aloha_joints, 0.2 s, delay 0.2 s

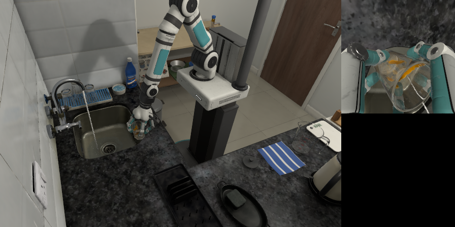R joints -9 24 135 8 3 38, 491 72 930, 30 5 -95, 77 -60 20, 58, tips 0 -36 145, 37 -14 145, 21 33 145, -21 29 145, -41 -14 145. Torso joints 763. Base. Camera 797 886 1804, -39 -64 -66, -87 49 5
[-0.159, 0.427, 2.355, 0.132, 0.054, 0.667, 0.37, 0.000, -0.036, 0.145, 0.037, -0.014, 0.145, 0.021, 0.033, 0.145, -0.021, 0.029, 0.145, -0.041, -0.014, 0.145, 0.763, 0.000, 0.000, 0.000]

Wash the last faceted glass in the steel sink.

[-0.103, 0.470, 2.351, 0.189, -0.042, 0.624, 0.28, 0.000, -0.010, 0.132, 0.007, 0.009, 0.128, 0.012, -0.004, 0.128, -0.004, -0.002, 0.126, -0.007, -0.004, 0.129, 0.763, 0.000, 0.000, 0.000]
